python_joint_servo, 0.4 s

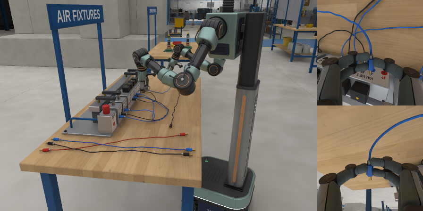R joints 10 -4 109 -3 -96 -97, 541 -217 81, 39 1 -92, -10 100 -3, 5, tips 0 -13 129, 12 8 131, -12 10 131. L joints 6 39 114 58 -103 -50, 441 311 117, 10 -28 -95, -31 90 -30, 5, tips 0 13 131, 12 -8 131, -12 -10 131. Torso joints 741. Base. Camera -319 1542 584, 44 -82 -37, -88 -47 -1
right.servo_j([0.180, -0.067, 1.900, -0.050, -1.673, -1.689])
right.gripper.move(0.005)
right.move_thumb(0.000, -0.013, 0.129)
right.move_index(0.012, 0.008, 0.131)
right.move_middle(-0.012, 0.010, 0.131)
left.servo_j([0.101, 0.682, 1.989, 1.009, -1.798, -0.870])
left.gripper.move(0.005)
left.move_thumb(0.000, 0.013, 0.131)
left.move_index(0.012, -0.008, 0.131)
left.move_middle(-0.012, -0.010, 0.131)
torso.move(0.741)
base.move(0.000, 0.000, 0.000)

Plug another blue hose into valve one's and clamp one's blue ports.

right.servo_j([0.179, -0.067, 1.902, -0.051, -1.673, -1.690])
right.gripper.move(0.000)
right.move_thumb(0.000, 0.011, 0.108)
right.move_index(0.012, -0.008, 0.120)
right.move_middle(-0.012, -0.013, 0.112)
left.servo_j([0.156, 0.501, 1.770, 0.805, -1.758, -1.062])
left.gripper.move(0.000)
left.move_thumb(0.000, -0.012, 0.110)
left.move_index(0.012, 0.012, 0.117)
left.move_middle(-0.012, 0.012, 0.114)
